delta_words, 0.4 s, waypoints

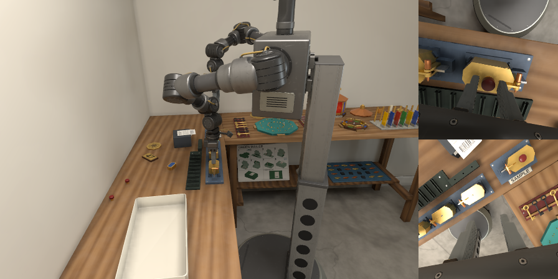R 22 479 1510, 0 100 0, 34 0 94, 40. L -6 674 1161, 0 100 0, -7 0 -100, 31. Base. Camera 762, -2 43 90, 100 4 0

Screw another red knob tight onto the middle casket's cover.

L left 8 up 18 near 23 ccw 13 tipleft 1 open 7 B500500500
